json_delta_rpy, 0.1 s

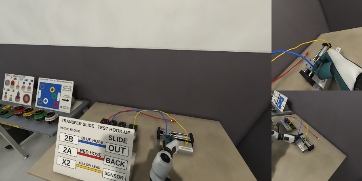R 333 -446 80, 81 -36 -46, -42 -91 -2, 0, tips 16 38 124, 17 55 126, 6 44 71, -10 40 63, -21 39 56. Base. Head -31 28. Camera 75 -52 656, 74 -46 -48, -52 -85 1

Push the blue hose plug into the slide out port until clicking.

{"arm": {"position": {"x": -0.6, "y": -0.2, "z": -5.0}, "little": {"little_x": -0.6, "little_y": -1.0, "little_z": -0.5}}}
